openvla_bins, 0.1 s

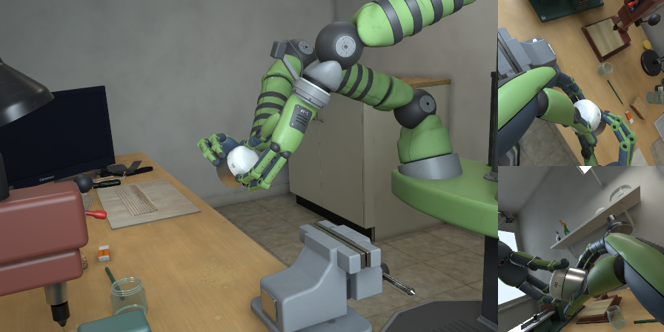R -28 5 902, 7 35 -93, -75 -60 -28, 64, tips 14 -4 146, 23 74 144, 6 75 144. L -5 -11 879, -60 45 66, 4 -81 59, 62, tips 16 -3 146, 23 -80 144, 6 -80 145. Camera 413, -7 -97 -24

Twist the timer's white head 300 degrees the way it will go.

128 128 128 128 128 128 106 128 128 128 128 128 128 128 128 128 128 128 128 107 144 154 101 128 128 128 128 128 128 128 128 128
